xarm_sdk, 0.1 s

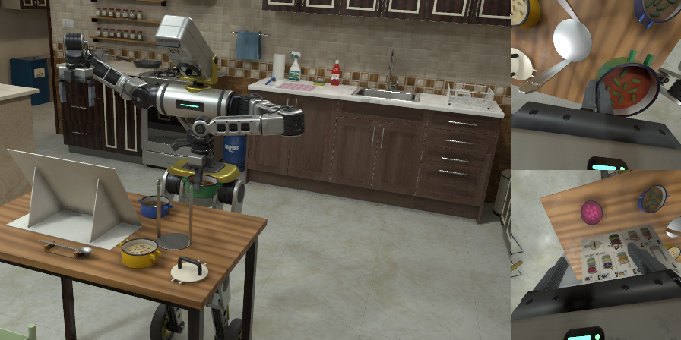R 300 -356 403, 0 0 -100, 0 100 0, 110. L 348 146 179, 0 -5 -100, -99 -13 0, 4. Base. Camera 1790 800 786, -90 -28 -32, -32 95 6
right.set_servo_cartesian([299.7, -356.2, 402.7, -179.9, 0.0, -180.0])
right.set_gripper_position(850)
left.set_servo_cartesian([347.8, 146.5, 178.5, 179.8, -3.0, -82.5])
left.set_gripper_position(32)
base.move(0.0, 0.0, 0.0)

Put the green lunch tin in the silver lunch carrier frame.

right.set_servo_cartesian([299.6, -356.3, 402.6, -179.9, 0.0, -180.0])
left.set_servo_cartesian([387.5, 125.8, 225.5, 179.9, -4.6, -85.5])
left.set_gripper_position(1)
base.move(-0.1, 0.0, 0.0)
